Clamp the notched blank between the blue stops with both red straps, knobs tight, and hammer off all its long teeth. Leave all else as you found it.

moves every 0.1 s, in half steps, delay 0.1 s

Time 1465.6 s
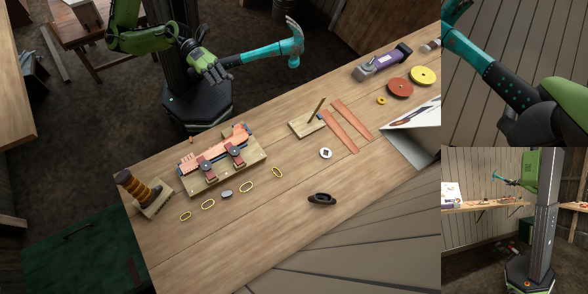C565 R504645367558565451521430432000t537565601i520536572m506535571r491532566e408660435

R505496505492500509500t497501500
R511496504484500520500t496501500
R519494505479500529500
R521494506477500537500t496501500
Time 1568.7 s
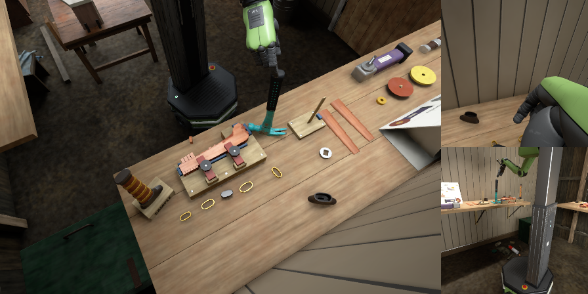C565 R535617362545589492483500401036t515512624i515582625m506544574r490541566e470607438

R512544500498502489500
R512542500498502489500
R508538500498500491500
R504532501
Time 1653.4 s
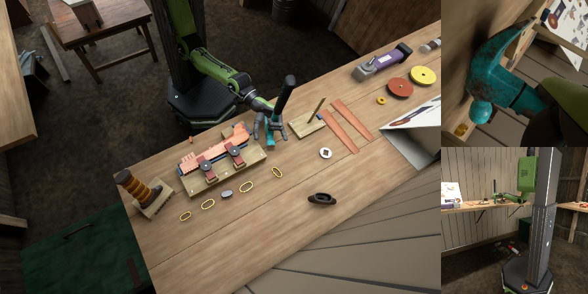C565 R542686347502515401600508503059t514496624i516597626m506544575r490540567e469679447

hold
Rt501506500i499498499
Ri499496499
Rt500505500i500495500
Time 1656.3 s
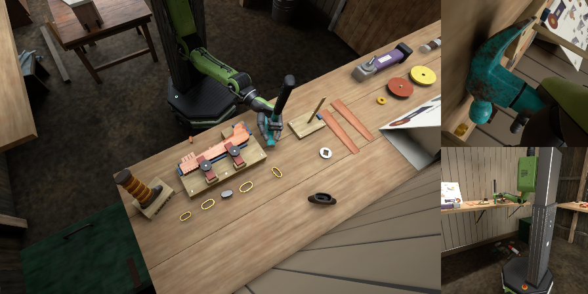C565 R542686347502515401600508503008t515532624i515565626m506544574r490540566e469679447

Rt500504500
Rt500504500
Rt500504500
Rt500504500
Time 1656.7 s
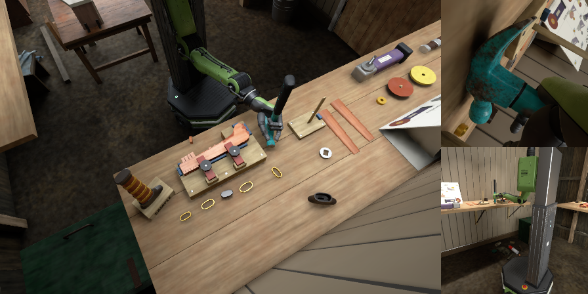C565 R542686347502515401600508503003t515537624i515566626m506544574r490540566e469679447

Rt500504500
Rt500504500
Rt500504498i501494498r500500499
Rt502516492i503480493m500500497r500500497
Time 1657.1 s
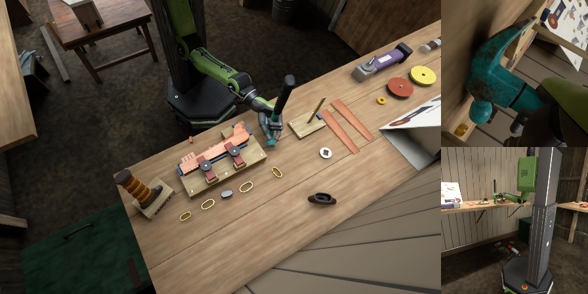C565 R543686347502515401600508503000t515542624i515565625m506544574r490540566e469679447

Rt504529483i506468485
Rt505534478i507466480m500500497r500500497
Rt504526484i506474486m501500497r500500497
Rt503518490i504481491r500500497
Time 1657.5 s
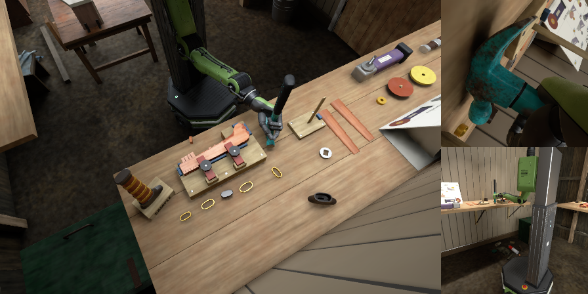C565 R543686347502515401600508503000t516549621i516557623m506543572r490540564e469679447

Rt501510494i502488495m500500497r500500497
Rt501501498i501497499m500500497r500500497
Rt500493501i500506502m500500497
Rt500493501m500500497r500500497
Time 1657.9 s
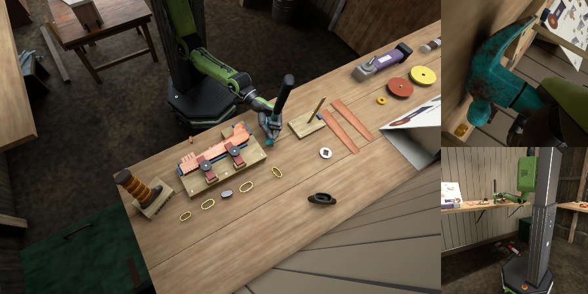C565 R543686347502515401600508503000t516546621i516557623m507542570r490539561e469679447

Ri499505502m500500497r500501498
Rt501513495i502487495m500501498r500502499
Rt504530485i505471485
Rt505535479i507467479m500501498r500501498
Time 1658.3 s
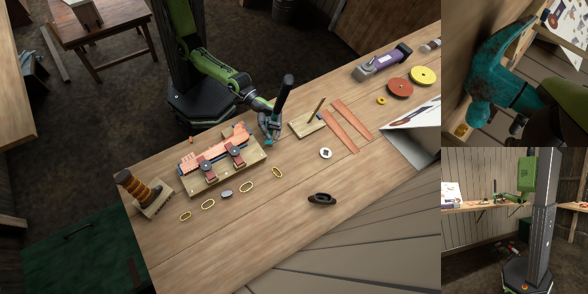C565 R543686347502515401600508503000t516547620i517557623m507541569r490539561e469679447

Rt504524485i505476486m500500497
Rt503515491i504483492r500501497
Rt503506496i503491497m500500497r500501497
Rt501497500i499499500m500500497
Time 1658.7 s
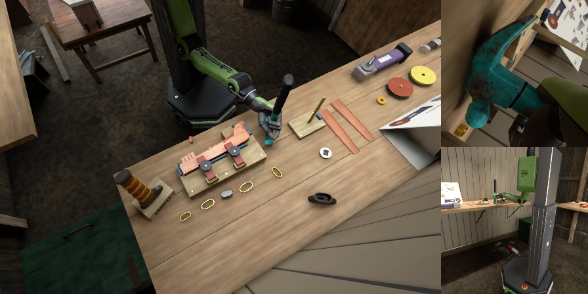C565 R543686347502515401600508503000t516552618i522557623m507541568r490539560e469679447

R500496500t499488504i493509503m500500497
R500490500498500498500t500489504
R498482500t501500500i499498499m500502500r500502500
R498476500t503521490i504477489
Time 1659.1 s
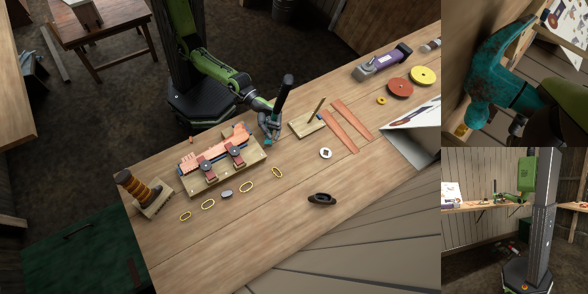C565 R542686347502515401600507503000t515541621i516564626m507540567r491539559e469680447

R500476502498500498500t505535479i507464478
Rt505530481m500501499r499501498
Rt505520488i502478488m500500497
Rt506511494i503486494r500500497
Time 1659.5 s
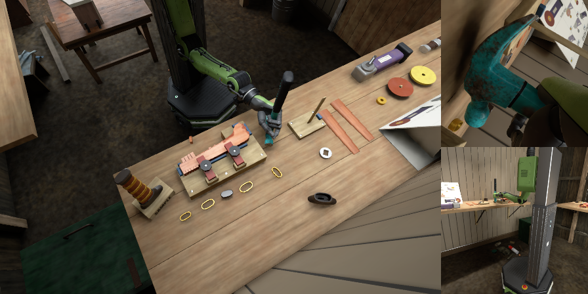C565 R542683346502513401600506503000t511552617i518555622m507541568r491539560e468679446

Rt506504497i503493498m500500497
Rt503496501i500501501m500500497r500501497
Rt501487504i495511504m500500497r500501497
Rt501488504m500501498r500501498
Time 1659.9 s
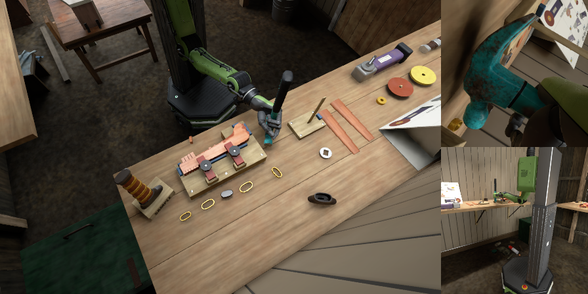C565 R542683346502513401600506503000t513550617i520556623m507540567r491538559e468679446

Rt501497501i499501500m500502501r499502500
Rt503519492i503479491m499503501r499502501
Rt505534481i506465479
Rt506531481i505470480r500501499
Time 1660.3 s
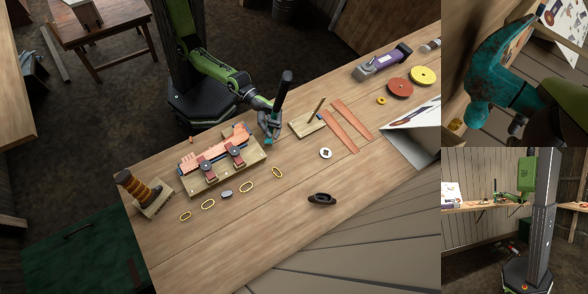C565 R542683346502513401600506503000t515549618i520555623m507541568r490539560e468679446

Rt505520488i503477487m500500497r500501497
Rt507511494i504487494
Rt506504497i503495499
Rt504496501i499504503m500500497r500501497
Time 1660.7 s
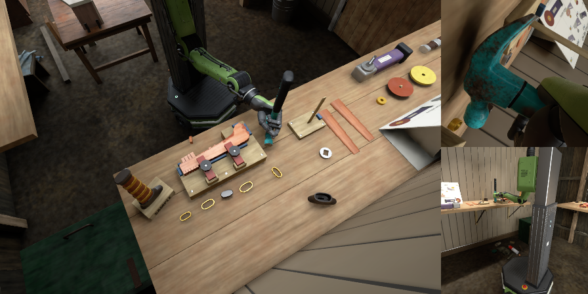C565 R542683346502513401600506503000t512554616i523548619m506541567r490539559e468679446

Rt501487505i494517507
Rt501486505i496516506r500501498
Rt502489504i498511503m500502500r500502500
Rt502509497i502488496m500503501r500502501
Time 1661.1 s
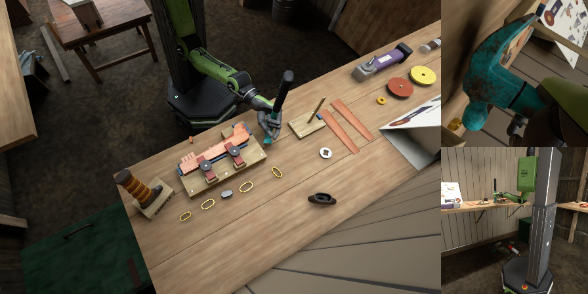C565 R542683346502513401600506503000t513541620i518564626m506540566r491539558e468679446

Rt505528487i505470485m500503501
Rt506536479i506464477m500502499r499501499
Rt506526484i507473483m500501498r500501497
Rt506517490i506481490m500500497
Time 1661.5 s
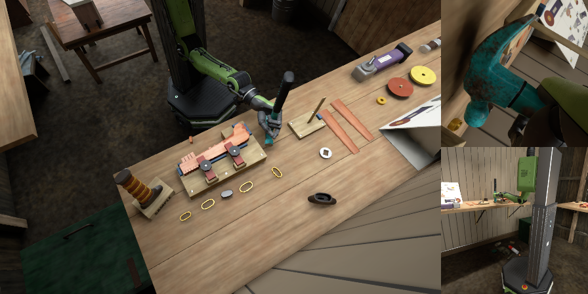C565 R542683346502513401600506503000t510552617i517554622m507541568r490539560e468679446

Rt506508495i504490496r500501497
Rt505501499i503497500m500500497
Rt503493502i502505503m500500497r500501497
Rt501488504i498510504m500500497
